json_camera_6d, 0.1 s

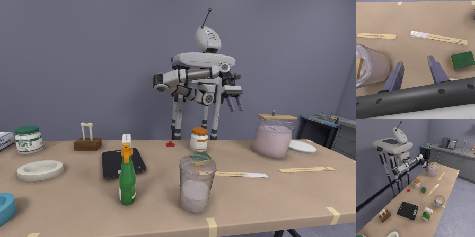R 296 -50 829, 21 94 -27, -89 7 -45, 50. Base. Camera 421, 6 -96 -28
{"arm": {"position": [0.296, -0.050, 0.829], "rotation": [0.400, -0.337, -0.852, -0.892, 0.068, -0.446], "gripper": 0.050}, "base": [0.000, 0.000, 0.000]}

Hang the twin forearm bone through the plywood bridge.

{"arm": {"position": [0.238, -0.044, 0.817], "rotation": [0.280, -0.325, -0.903, -0.953, 0.016, -0.301], "gripper": 0.050}, "base": [0.000, 0.000, 0.000]}
